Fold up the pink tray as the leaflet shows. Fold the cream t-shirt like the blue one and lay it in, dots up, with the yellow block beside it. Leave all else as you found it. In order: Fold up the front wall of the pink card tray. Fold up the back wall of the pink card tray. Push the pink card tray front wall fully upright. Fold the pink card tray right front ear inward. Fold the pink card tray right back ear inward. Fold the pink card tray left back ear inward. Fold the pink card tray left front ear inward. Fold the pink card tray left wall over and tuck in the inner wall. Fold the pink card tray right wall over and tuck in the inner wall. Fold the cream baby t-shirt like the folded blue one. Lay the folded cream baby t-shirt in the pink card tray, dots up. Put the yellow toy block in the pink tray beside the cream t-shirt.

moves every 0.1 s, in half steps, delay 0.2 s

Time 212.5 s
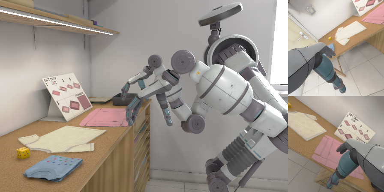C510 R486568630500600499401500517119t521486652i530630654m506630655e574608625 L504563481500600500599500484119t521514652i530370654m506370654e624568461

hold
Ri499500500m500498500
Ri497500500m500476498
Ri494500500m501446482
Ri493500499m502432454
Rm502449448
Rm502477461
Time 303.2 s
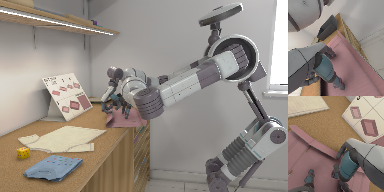C510 R450594658542591504410542492012t524535633i526582635m509554592e538562731 L469601660479598499511501401110t521507654i530377654m505377654e504555524

hold
hold
hold
hold
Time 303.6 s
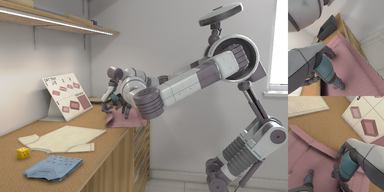C510 R450594658542591504410542492012t524535633i526582635m509554592e538562731 L469601660478598499511502401110t521507653i530377655m505377654e504555524

Li501511502
hold
hold
hold
Ri500497500
hold
hold
hold
Ri500496501
hold
Lt503493502
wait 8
Li501510502
Lt503494501
hold
hold
R500510503
R491504502 Lt503494501
R482500500 L497524497
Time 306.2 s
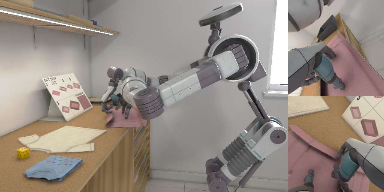C510 R450594658542591504410542492012t524535633i526582635m509554592e538562731 L469601660478598499511502401110t521507653i530377655m505377654e504555524

R476496499t500498500i500499500 L497522497
R472498500i499502500
R472502500t500500501i499502500 L499520496
R473506499t500497500i499506500 L499518496
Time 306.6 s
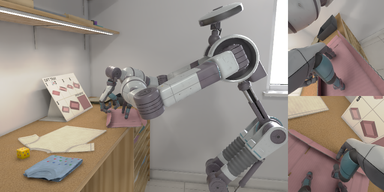C510 R447593658543590504410543492011t524535633i526578635m509554592e535560729 L469601660478598499511502401110t521508653i530377655m505377654e504555524

R476506499t500499500i499503500e488488489 L499516498t503493502
R479510499t500496500i499507500
R479510499t500495500i499506500 L500514497t503493502i501510501
R480518498 L499514496t503493502
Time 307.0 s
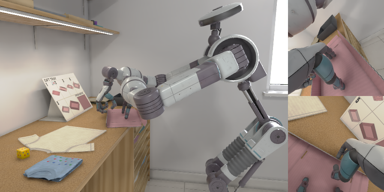C510 R441593658543590504410544492016t524532633i525584635m509554592e532558725 L469601660479598499511501401109t522507653i530377655m505377654e504555524

R482518500i500502500
R490514500
R496508501 L499514498t502495501i500508502
Lt502496501
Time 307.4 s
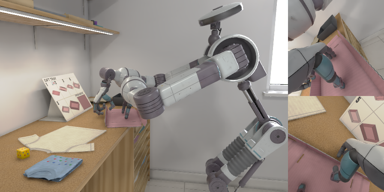C510 R438596657543590504410544492023t524528633i525589636m509554592e530558723 L469601660479598499511501401107t522505654i530378654m505377654e504555524

Lt502497500i500507502
Lt501498500
Li500506501
Lt501499500i500505501
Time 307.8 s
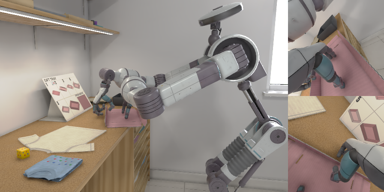C510 R438596657543590504410543492023t524528633i525589636m509554592e530558723 L469601660479598499511501401106t522505654i530379655m505377654e504555524

hold
Lt501500500i500504501
R496504501
Li500503501
Lt500501500
R499492506t500503500i500496499 Li500502500
R500474518t500505500i500495500
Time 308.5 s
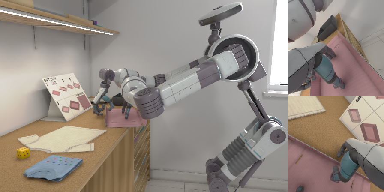C510 R437596657543590504410543492023t524528633i525589636m509554592e530558723 L469601660479598499511501401106t522505654i530379656m505377654e504555524

R502460534498500501500i500495500 Li501501500
R508456545498498504500i500496500 Li501501500
R517460556499496511500 Lt500502500i501500500
R528468565498496517500t500501500i500498500
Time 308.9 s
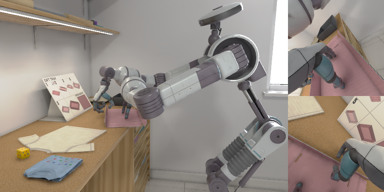C510 R438591661543590504410543492017t524532633i525585635m509554592e531556725 L469601660479598499511501401107t522505654i530379655m505377654e504555524

R537476576497496521500i500499500e571504587 Lt500502499
R542482579496494524500t500501499i500497499m500500499e583504592
R548486577496494524500t500499500i500499500m500500501 L499512498496500501500i501500500
R553490568496494524500t500501500i500499500 Li501500500
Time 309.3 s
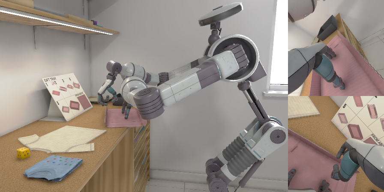C510 R443584676529596504405530488014t524533633i526582635m509554592e546556745 L469601660479598499511502401109t521507654i530378655m505377654e504555524

R562492553496496524500i500501501 L497506500i500499500
R573496538495498522500i500501500 L495494497
R585498521495498522500 L489486493496500495500
R593498509495500522500 L481480490498500488500
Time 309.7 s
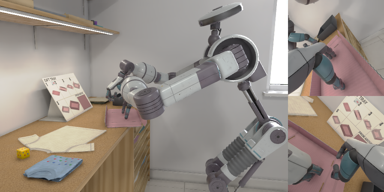C510 R455582689511599502402511484013t524534633i526581635m509554593e567558761 L469601659478598499511501401110t522507653i530377655m505377654e504555523

R595500499495500522500 L476484483500500482500t500495500i500504500m501504500
R593504494495500522500e611488546 L468490477501498479500t500491500i500507500m501507500
R584510483497500521500e597486537 L464494475502498477500t500489500i500510500m500510500
R576516469497502521500e577496522 L463496476504498476500t500489500i500510500m500511500
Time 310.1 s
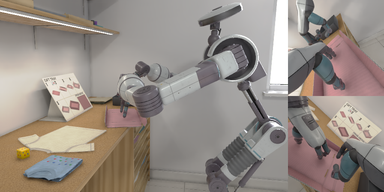C510 R473581691493600499402493483013t524534633i526582635m509554593e590557772 L465597657488599499511500401105t522505653i530379655m506379654e503552523

R566524451495502519500 L463500476504500476500t500489500i500510500m500511500
R556530439495504519500 L464502478501500476500t500494500i500510500m500505500
R545532429497504518500 L465498480501500479500t500495500i500504500m500505500
R537536425497504518500 L472500482500498484500t499500500i500499500m500501500
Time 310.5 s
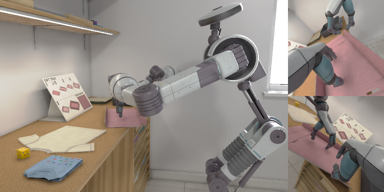C510 R487585684478597497404477485013t524534633i526582635m509554593e604560774 L458597652504600501511501401079t522491653i530392655m506392654e503551523

R527540426499504514500 L481506487500498490500t500493500i500503500m500503500
R515542430e489570452 L492512494t500499500i500501500m500501500
R503542438e477558457 L497520500t500496500i500502500m500502500
R497540449 L500522500t500501500m500502500
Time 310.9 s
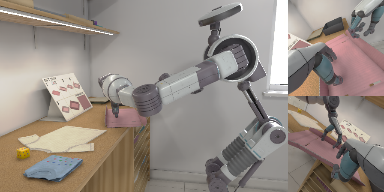C510 R494591671467594496406466489013t524534633i526582635m509554593e606571768 L454597648515599502512500401074t521489653i530394655m506394654e502552524

R496532464 L500524500500500500500i500501500
R498514481 L499522498
L500524497
hold
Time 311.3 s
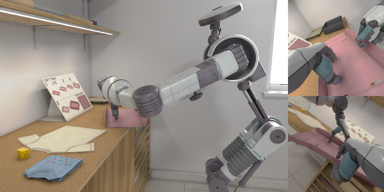C510 R494599660466594496407466489013t524534633i526582635m509554593e601582759 L454600649515599503512501401070t521487653i530397655m506397654e503553525

Rm500501500 L500522497m499500502
hold
hold
R490494500 Lm499499503
R482486500m500500501 Lt500501501
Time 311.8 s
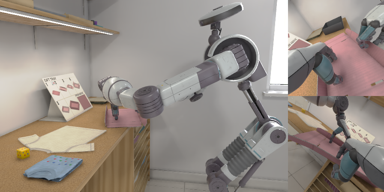C510 R494599659466594496407466489013t524535633i526582635m509555592e601582759 L454601649514599503512502401069t521487653i530397655m506397653e503554524

R476484496
R476488496
R475492498500500497500 Lt500501500m499498502
R474494500 Lm499497502
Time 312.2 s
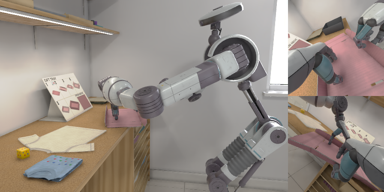C510 R491596659466594496407466489013t524535633i526582635m509555593e598583758 L454600649513599504512502401069t521487654i530397655m506398654e503554524

R473498499500500497500
R473500499500500497500
R473502499499500496500
R475502498499500496500t500501500 Lm499497502
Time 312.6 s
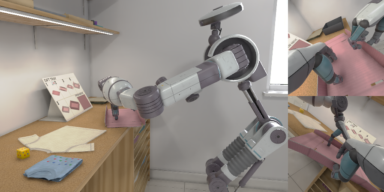C510 R486595658468595496406468489013t524534633i526582635m509555593e594583756 L454600649513599504512502401069t521487654i530397655m506398654e503554524

R473504499500500497500 Lt500502499m499496502
R473506499500500497500t500502500
R475510498500500497500
R475512498500500497500t500503499e482498494
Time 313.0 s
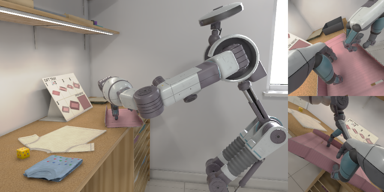C510 R482595658471595496405470489015t524533634i526582635m509555593e589583755 L454600649513599504512502401070t521487653i530397655m506398654e503554524

R477514498t500504499 Lt500499501
R480514501500500497500
R483516501t501505499 Lm499496503
R483516501
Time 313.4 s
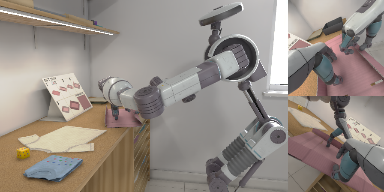C510 R479597657472596496405472489015t524533634i526582635m509555593e586583753 L454600649513599504512503401071t521488653i530397655m506397654e504554524

R484516500t500506499
Lm500496502
hold
Rt501506500
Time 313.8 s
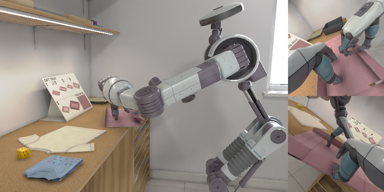C510 R478597657473596497404473489014t524533633i526582635m509555593e585584752 L454600649513599504512503401070t521487654i530397655m505396655e504554524

hold
Lm501497502
Rt501507500 Lt501500499m501497501
hold
hold
hold
Rt501508500 Lm501498502
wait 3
Rt502509499
Lt500500501
Lm501499503
hold
Rt502510498 Lm501499502
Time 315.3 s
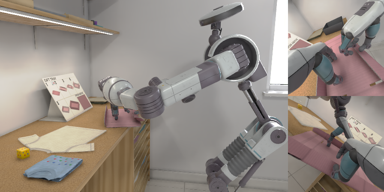C510 R478597657473596497404473489014t524534633i526582635m509555593e585584752 L454600649513599504513503401070t522487653i530397655m506396654e504554524

hold
hold
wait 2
Rt501507499
Rt501506500 Lt500500499
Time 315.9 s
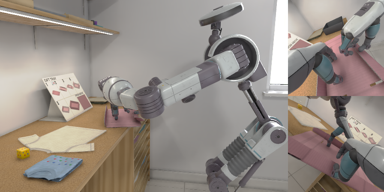C510 R478598657473596497404473489011t524537631i526582635m509555593e585584752 L454600649513599504513503401070t522487654i530397655m506396655e504554524

hold
Rt501505500
Rt501504501
Lm500499501
hold
Rt501503501 Lt500500501
hold
Rt501502502
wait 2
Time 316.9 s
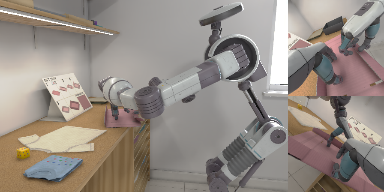C510 R477597657473596497404473489011t524537631i526582635m509555593e585584752 L454600649513599504513502401070t521487653i530397655m506396654e503554524

Rt500502502
Rt500501502 Lm501500502
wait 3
Rt501501502
Rt501500503 Lt499501499
hold
R491514502t500500503
hold
hold
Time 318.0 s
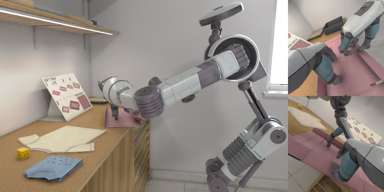C510 R477597657473596497404473489012t524536632i526582635m509555593e585584752 L454600649513599504513503401071t521488653i530397655m506396654e504554524

Rt500500502 Lt500499501
hold
Rt500499502
Lt501500500
Rt500499503
hold
hold
Lm501500502
hold
Rt500499503
Lt501499500
Lm500501501
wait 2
Rt500498502
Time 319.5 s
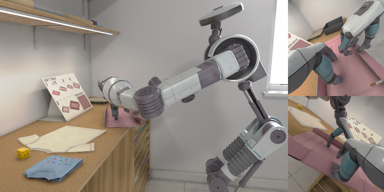C510 R477597657473596497404473489012t524535632i526582635m509555593e585583752 L454600649513599504512503401070t521487653i530397655m506396654e504554524

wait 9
Rt500499503
hold
hold
hold
hold
hold
Rt500498503
hold
hold
hold
hold
hold
hold
Lt500499500
R494514502 Lm501501502
R503506503t499498503
R514500504
R522494505 Lt500498500m500501502
R527492504
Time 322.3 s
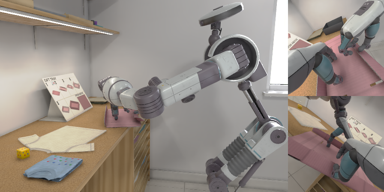C510 R477597657473596497404473489012t524535633i526582635m509555593e585583752 L454600649513599504513503401070t522488653i530397655m506397654e504554524

R529496504
R529500504
R529504504t501501499
R528508503
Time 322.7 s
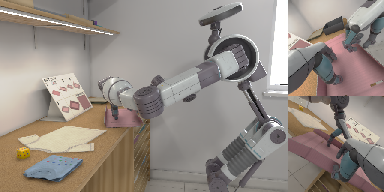C510 R484595658473596497404473489014t523533635i526582635m509555593e589582755 L453600649513599504512503401070t522487653i530397655m506397655e504554524

R525514502t501501498e523494515 L503522497
R522510505t500501499 L503518497
R522488518500500500500 L503516497
R521462535 L503514497t499500500
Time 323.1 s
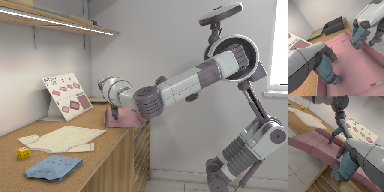C510 R489596659473596497405472489014t524534634i526582635m509555593e593582757 L454600649513599504512503401070t522487653i530397655m506397655e504554524

R520458553500496500500 Lt500501500m500500501
R519472567500492500500
R515488578500492500500
R513494585498492501500 L502514499t500501500m500500501
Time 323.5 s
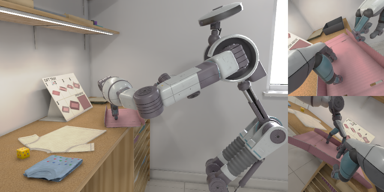C510 R495590667472596496405472487013t524534633i526582635m509555593e602571767 L454600649513599504512502401069t521486653i530397655m506397655e503554524

R510496588498492501500e576396562
R513498588498492501500 Le495494504
R513498588500492500500
R513498588500492500500
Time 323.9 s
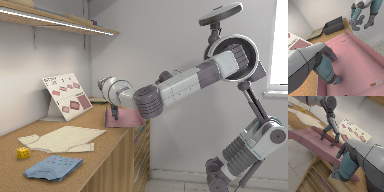C510 R497588682471596495406471482013t524534633i526582635m509555593e614556777 L454600649514599504512502401070t521487653i530397655m506397655e503554524

R510498588498492501500
R510498582497494500500
R506498552497496500500
R501500520500498500500 Lm500500501
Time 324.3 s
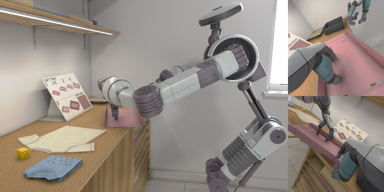C510 R500588700471596493407470476013t524534633i526582635m509555593e627533785 L454600649514599504512502401070t521487653i530397655m506397655e503553524

hold
R497502500 Lm500500501
Lm499500500
Rt516508503i499510504m500500506 Lm499500500
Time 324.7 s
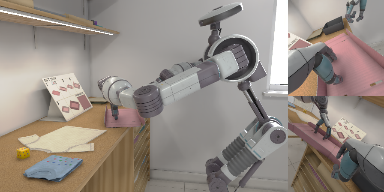C510 R500588707471595492408470475013t524534633i526582635m509555593e631524787 L454600649514599504512502401070t521487653i530397655m506397655e503553524

Rt544528499i500540511m498514538 Lm500500501
Rt558550486i502577498m496567561 Lm500500501
Rt546566468i510579483m498620536
Rt512569458i511554475m500621495
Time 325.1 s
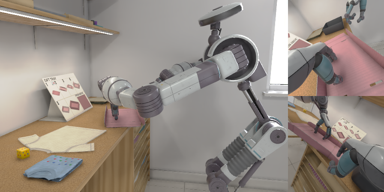C510 R500588707471595492408470475013t552548637i525606645m507558616e631524787 L454600649514599503512502401070t521487653i530397655m505397654e503553524

Rt490550466i510522483 Lm500500501
Rt487526480i504505495m501515490
Rt493502500i498488512m500491507 Lm501500501
Rt497482512i489451532m499445525
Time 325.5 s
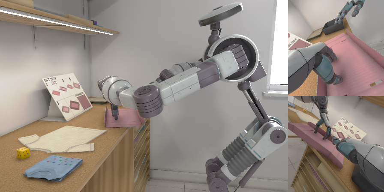C510 R500588707471595492408470475036t580623593i536674622m506686630e631525787 L454600649514599503512502401070t521487653i530397655m505396654e503553524

Rt488464518i488411534m500394501
Rt473450512i493402518m502386457
Rt460448497i499434503m503425444
Rt467462492
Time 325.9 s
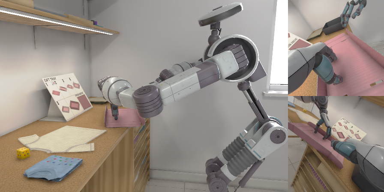C510 R500588707471596492408470475000t569603607i524612658m506602651e631525787 L453600649514599504512502401070t521487653i530397655m506396654e503553524

Rt481478494
Rt491495495m500499493
Rt497498498i500497499m500500494
Rt498498498i500497499 Lm500501502
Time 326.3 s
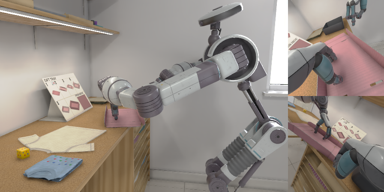C510 R500588707471595492408470475000t532557602i525566656m508554598e631524787 L453600649514599503512502401070t521487653i530397655m506396654e503553524

Re503512497
Ri501495499e506524495
R499504498t499500499e509530495 Lm499500501
Re508532494
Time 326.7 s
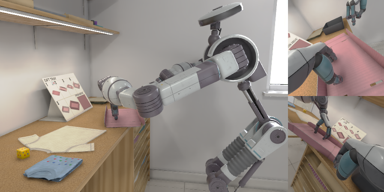C510 R500587707471595492408470475000t530555600i525564655m508554593e632525787 L453600649514599504512502401070t521487653i530397655m506397655e503553524

Re509536492
R499500498e511540491 Lm500500501
Re511544488
Re511550485
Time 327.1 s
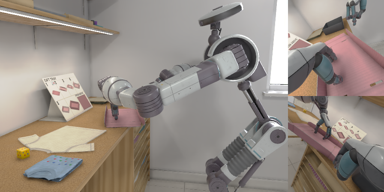C510 R501588707471596492408470475000t530554600i526560654m508554593e633532785 L454600649514599504512502401070t521487653i530397655m505397655e503553524

R497502500e513556484
Re510560481
Re512566477
Re511572473
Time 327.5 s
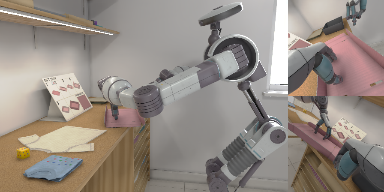C510 R501588707472596492408470475000t530554600i526560654m508554593e636545781 L454600649514599504512502401070t521487653i530397655m506397655e503553524

R497500500e510574468
Re508576465
Re507578461
Re504580455
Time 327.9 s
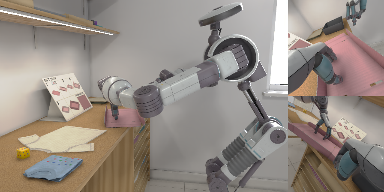C510 R500587707472596492408470475000t530554600i526560654m508554593e638556777 L454600649514599504512502401070t521487653i530397655m506397655e503553524

R497500500501500502500e502580452 Lm500500501
Re499580449
Re494578445
R497500500e491576442
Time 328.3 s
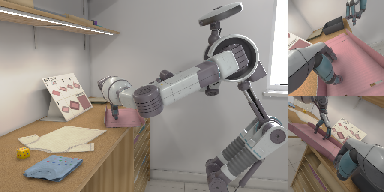C510 R501588707471595492408470475000t530554600i526560654m508554593e639572768 L454600649514599504512502401070t521487653i530397655m506397655e503553524

Re488574438 Lm501500500
R497500500e486570436
Re488550453
Lm500500501
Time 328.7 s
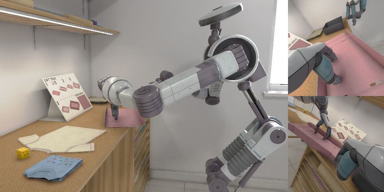C510 R501588707471595492408470475000t530554600i526560654m508554593e638588756 L454600649514599504512502401070t521487653i530397655m506396654e503553524

hold
hold
hold
R489512506500496500500 Lm500500502
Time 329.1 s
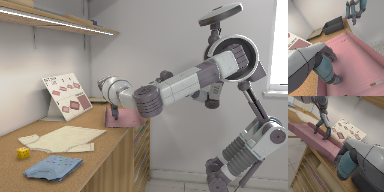C510 R501588707471595492408470475000t530554600i526560654m508554593e637595750 L454600649514599503512502401070t521487653i530397655m506396654e503553524

R480522511500492500500
R476526515500490500500
R477524513500490500500
R477524513500492500500
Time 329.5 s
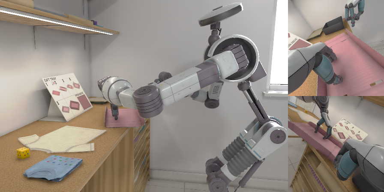C510 R498591709472596491409471471000t530554600i526560654m508554593e636594751 L454600649514599503512502401070t521487653i530397655m506397654e503553524

R475524513500492500500
R465516514
R452506514
R444500507e447508495
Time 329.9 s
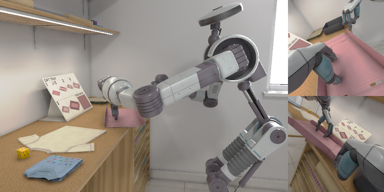C510 R493595711473596490411471466000t530554600i526560654m508554593e634593753 L454600649514599504512502401070t521487653i530397655m506397654e503553524

R443500497e443512490
R446500485e443514484
R450498477
R455498464
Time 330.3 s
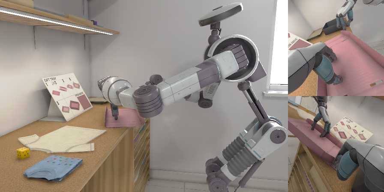C510 R482595711473596489411471465000t530554600i526560654m508554593e623594752 L454600649514599503512502401070t521487653i530397655m506397654e503553524

R463500458i499500500
R472500450
R481500448
R494502445
